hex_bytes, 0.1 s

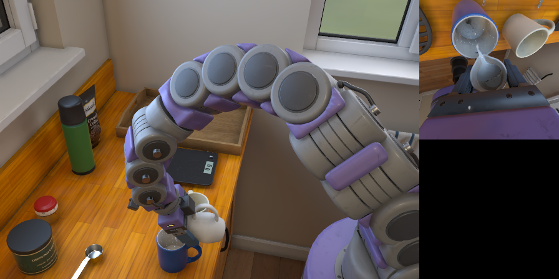R -24 757 656, 42 88 20, -3 -21 98, 65. Base. Camera 884, 2 60 80, 100 -3 0

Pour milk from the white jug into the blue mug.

7E88077F08198DE82468B800800800
